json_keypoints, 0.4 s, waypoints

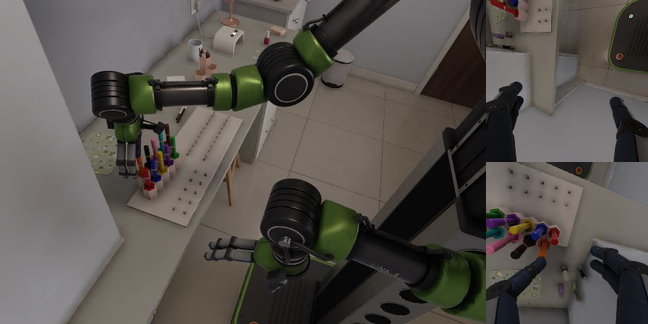R 597 42 176, -4 15 -99, -33 93 15, 65, tips 0 -40 144, 12 43 147, -12 43 147. L 244 222 207, 47 0 -88, -88 0 -47, 126, tips 0 75 145, 12 -74 147, -12 -74 147. Base. Camera 231 463 785, 13 -65 -75, -95 -31 11
{"right": {"points": [601.6, 23.7, 294.6, 611.2, 2.0, 169.5, 582.6, 81.4, 182.7], "thumb": [0.0, -39.7, 144.2], "index": [11.5, 42.9, 146.9], "middle": [-11.5, 42.8, 146.9]}, "left": {"points": [187.0, 222.0, 312.4, 179.2, 221.7, 172.1, 308.0, 222.0, 241.1], "thumb": [0.0, 75.2, 145.4], "index": [11.5, -74.1, 146.5], "middle": [-11.5, -74.1, 146.5]}, "base": [0.0, 0.0, 0.000]}

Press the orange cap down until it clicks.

{"right": {"points": [600.1, 19.8, 283.3, 608.6, -3.3, 156.2, 576.2, 86.5, 174.9], "thumb": [0.0, -50.8, 146.8], "index": [11.5, 43.2, 146.9], "middle": [-11.5, 43.2, 146.9]}, "left": {"points": [188.7, 222.1, 312.8, 180.4, 221.7, 172.5, 309.5, 222.0, 241.0]}, "base": [0.1, 0.0, 0.000]}
